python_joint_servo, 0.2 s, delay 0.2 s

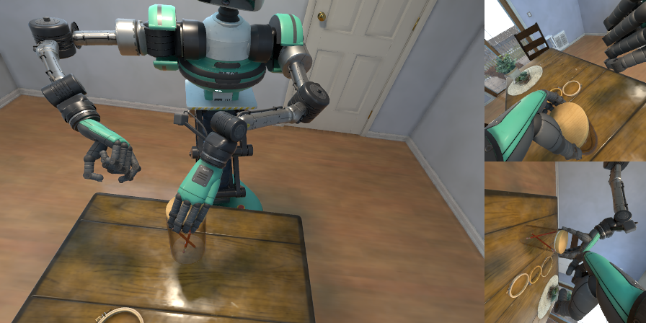R joints 100 88 -93 113 110 -33 -92, 548 -316 252, 79 -10 -61, 7 100 -7, 17, tips 17 24 106, 17 69 108, 7 44 74, -10 40 66, -22 39 59. L joints 82 3 -71 69 58 -63 37, 578 -161 186, -11 -19 -98, -87 49 0, 89, tips 14 5 125, 21 -98 125, 4 -99 125, -13 -94 122, -28 -95 107. Torso joints 238. Camera 967 -151 688, -72 21 -67, 19 98 11
right.servo_j([1.742, 1.540, -1.625, 1.977, 1.916, -0.581, -1.609])
right.gripper.move(0.017)
right.move_thumb(0.017, 0.024, 0.106)
right.move_index(0.017, 0.069, 0.108)
right.move_middle(0.007, 0.044, 0.074)
right.move_ring(-0.010, 0.040, 0.066)
right.move_little(-0.022, 0.039, 0.059)
left.servo_j([1.430, 0.055, -1.239, 1.196, 1.011, -1.103, 0.651])
left.gripper.move(0.089)
left.move_thumb(0.014, 0.005, 0.125)
left.move_index(0.021, -0.098, 0.125)
left.move_middle(0.004, -0.099, 0.125)
left.move_ring(-0.013, -0.094, 0.122)
left.move_little(-0.028, -0.095, 0.107)
torso.move(0.238)

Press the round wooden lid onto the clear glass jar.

right.move_little(-0.022, 0.039, 0.060)
left.servo_j([1.401, 0.091, -1.240, 1.250, 0.977, -1.060, 0.675])
left.gripper.move(0.074)
left.move_thumb(0.016, -0.028, 0.127)
left.move_index(0.020, -0.078, 0.127)
left.move_middle(0.004, -0.088, 0.125)
left.move_ring(-0.012, -0.089, 0.122)
left.move_little(-0.028, -0.095, 0.108)
